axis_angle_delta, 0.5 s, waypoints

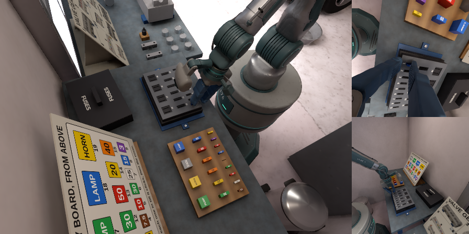R 392 122 928, 26 4 -96, 96 13 27, 21. Camera 602 475 1524, -19 -45 -88, -96 26 7

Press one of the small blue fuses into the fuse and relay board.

position: 0.0 0.3 0.6; rotation: -0.32 0.94 0.07 0.4
